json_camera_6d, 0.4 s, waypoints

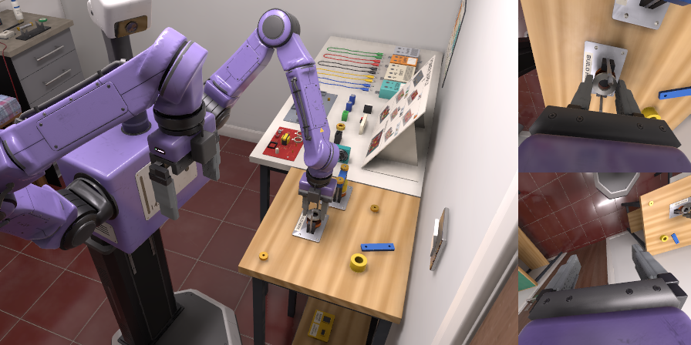R -106 27 672, 0 77 64, 52 -55 66, 94. L 160 115 1239, 0 77 64, 93 23 -28, 42. Base. Camera 941, 0 -77 -64
{"right": {"position": [-0.106, 0.027, 0.672], "rotation": [-0.855, -0.328, 0.401, 0.518, -0.549, 0.656], "gripper": 0.094}, "left": {"position": [0.160, 0.115, 1.239], "rotation": [0.361, -0.596, 0.717, 0.932, 0.230, -0.279], "gripper": 0.042}, "base": [0.000, 0.000, 0.000]}

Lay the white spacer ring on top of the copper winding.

{"right": {"position": [-0.106, 0.027, 0.672], "rotation": [-0.855, -0.328, 0.401, 0.518, -0.549, 0.656], "gripper": 0.094}, "left": {"position": [0.161, 0.123, 1.244], "rotation": [0.361, -0.596, 0.717, 0.932, 0.230, -0.279], "gripper": 0.032}, "base": [0.000, 0.000, 0.000]}
